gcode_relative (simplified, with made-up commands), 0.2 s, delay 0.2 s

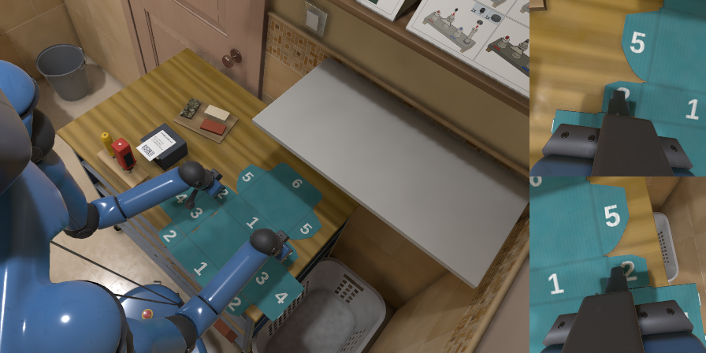R 569 -40 28, 42 12 -90, 27 -96 0, 0. L 489 242 28, 42 12 -90, 27 -96 0, 0. Base. Camera 212 -401 1241, 31 43 -85, 87 -49 7

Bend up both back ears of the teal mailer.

T1 G91 G1 X4.4 Y-2.6 Z-3.1 A-0.1 B0.1 C-0.8 S0.5
T2 G91 G1 X7.6 Y-1.8 Z-3.3 A0.0 B0.0 C-0.4 S0.5
M100 (base) -0.1 -0.1 0.0
